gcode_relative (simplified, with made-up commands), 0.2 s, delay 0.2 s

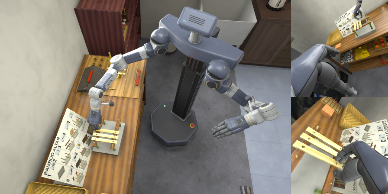R 680 -216 176, -2 0 -100, 89 46 -2, 22, tips 14 28 125, 23 65 125, 6 65 125, -10 41 66, -22 39 59. L 310 407 397, 19 -15 -97, -77 60 -24, 96, tips 15 12 123, 21 -106 124, 4 -106 125, -13 -107 122, -28 -104 102. Base. Camera 882 362 1374, -40 -35 -85, -65 76 0

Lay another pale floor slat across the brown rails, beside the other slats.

T1 G91 G1 X0.0 Y0.4 Z0.1 A0.0 B0.0 C0.0 S21.5
T2 G91 G1 X0.0 Y0.5 Z-0.1
M100 (base) 26.2 23.5 -6.3
